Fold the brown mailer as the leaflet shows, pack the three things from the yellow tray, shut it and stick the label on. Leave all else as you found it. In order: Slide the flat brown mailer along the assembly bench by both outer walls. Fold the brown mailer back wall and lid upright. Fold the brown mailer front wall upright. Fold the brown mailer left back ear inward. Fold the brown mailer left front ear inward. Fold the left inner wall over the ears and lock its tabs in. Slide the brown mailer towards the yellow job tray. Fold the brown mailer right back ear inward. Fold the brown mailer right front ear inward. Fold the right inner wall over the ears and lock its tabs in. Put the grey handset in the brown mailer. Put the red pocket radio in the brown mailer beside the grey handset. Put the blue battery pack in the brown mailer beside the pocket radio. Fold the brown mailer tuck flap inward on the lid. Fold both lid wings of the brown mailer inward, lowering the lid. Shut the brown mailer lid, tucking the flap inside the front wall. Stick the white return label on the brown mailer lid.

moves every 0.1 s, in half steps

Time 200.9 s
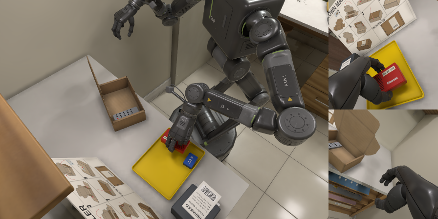C554 R450664480484598486423479440041t515519624i524575625m506575625r490540566l479539559e505678547 L511691353499600500552500585053t515486624i524419625m506418625r490459557l478459551e591634333

L500458502t501477496i499512499m500512498r499499499l500499499
L500482502t502474495i499514498m500513497r499499499
hold
Lr500498499
L500492500
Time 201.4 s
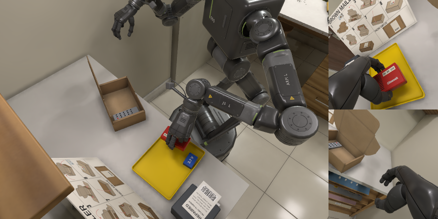C554 R450664480484598486423479440041t515519624i524575625m506575625r490540566l479539559e505678547 L511688353500600500552500585052t515486624i524419625m507419625r490458556l478458551e592632333

L496464502500502500500
L491434505500508500500
L481434510500520500500
L472454515500532500500t502475496i499512499m499512498
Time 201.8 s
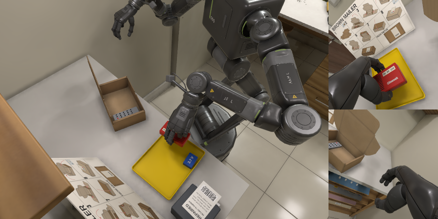C554 R450664480484598486423479440041t515519624i524575625m506575625r490540566l479539559e505678547 L509678353500600500557500582052t515486624i524419625m507419625r490457555l478458550e591630332

L466476518500538500500
L464488518500540500500
L464494518500540500500
L464494516500540500500t501476495
